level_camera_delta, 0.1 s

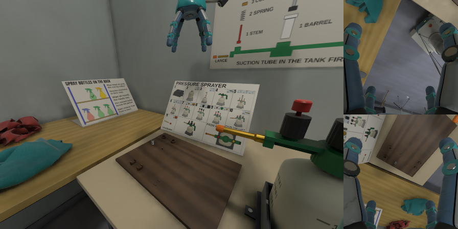R 52 -75 413, -1 100 0, -79 -1 -61, 126, tips 0 -73 123, 72 0 123, 0 72 123, -72 0 123. L -356 -139 184, 0 100 0, 79 1 61, 126, tips 0 73 123, 73 0 123, 0 -73 123, -73 0 123. Base. Head -38 20. Camera 315, 0 33 94, 100 0 0

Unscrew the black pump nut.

R495500499500500499500t500500500m500500500r500500500 L494502499500500499500t500500500 B494506430
